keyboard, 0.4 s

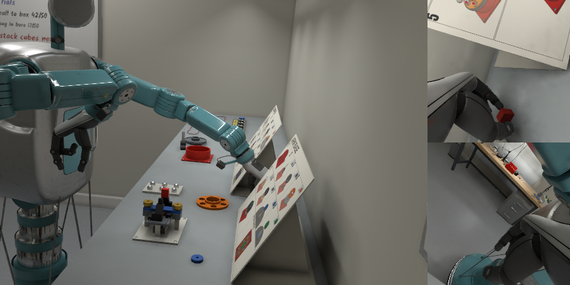R -313 317 952, 0 100 0, -99 0 13, 19, tips 15 23 124, 16 71 126, 6 43 74. L 197 511 1334, 17 95 28, -85 0 52, 15, tips 15 -26 124, 15 -68 125, 6 -43 74. Base. Camera 533, 2 24 97, 100 -7 0

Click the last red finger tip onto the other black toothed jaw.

L> x5 thumb 0 -4 -1 index 0 4 0
